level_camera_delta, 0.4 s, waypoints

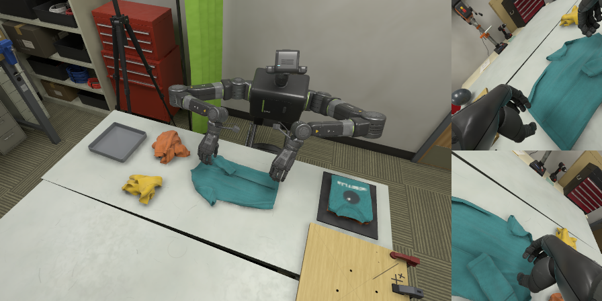R -41 934 817, 8 99 9, -49 12 -86, 31, tips 15 24 124, 21 70 125, 4 70 125, -13 70 122, -27 72 109. L 246 905 712, 0 100 0, 64 0 77, 30, tips 15 -24 124, 21 -69 125, 4 -69 125, -13 -70 122, -28 -72 109. Base. Camera 1026, 2 73 68, 100 -2 0

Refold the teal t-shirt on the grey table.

R540531516512545494499t500500500i500500500m500501500r500500501l500501500 L500500500500500500501t500500500i500500500m500500500r500500500l500500500 B500500500
